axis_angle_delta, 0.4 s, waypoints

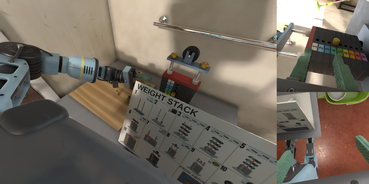R 280 -292 368, 0 0 -100, 0 -100 0, 110. L 525 161 170, 14 -99 -1, 0 1 -100, 38. Base. Head 27 48. Camera 173 36 515, 60 30 -74, 45 -89 0

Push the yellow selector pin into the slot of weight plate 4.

right position: 0.0 -0.1 0.0; rotation: -0.61 -0.77 -0.18 0.4
left position: -0.5 2.7 2.0; rotation: -0.12 -0.91 0.40 0.1
base: 0.0 0.0 0.0
